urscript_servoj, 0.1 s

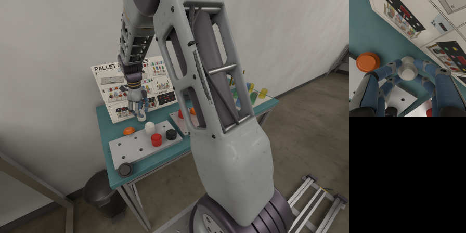R joints -3 29 100 0 50 53, 854 29 55, 0 0 -100, 65 -76 0, 23, tips 19 -19 146, 18 20 146, -18 20 146, -18 -19 146. Torso joints 369. Base. Camera 300 146 467, 66 -39 -64, -51 -86 0
servoj([-0.0527, 0.5112, 1.7508, -0.0006, 0.8772, 0.9194])
rq_move(208)
set_thumb([0.019, -0.019, 0.146])
set_index([0.018, 0.020, 0.146])
set_middle([-0.018, 0.020, 0.146])
set_ring([-0.018, -0.019, 0.146])
set_torso([0.369])
set_base([0.000, 0.000, 0.0000])

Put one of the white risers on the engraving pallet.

servoj([-0.0501, 0.4941, 1.7371, -0.0006, 0.9076, 0.9167])
rq_move(238)
set_thumb([0.018, -0.008, 0.142])
set_index([0.018, 0.003, 0.140])
set_middle([-0.018, 0.003, 0.140])
set_ring([-0.018, -0.002, 0.140])
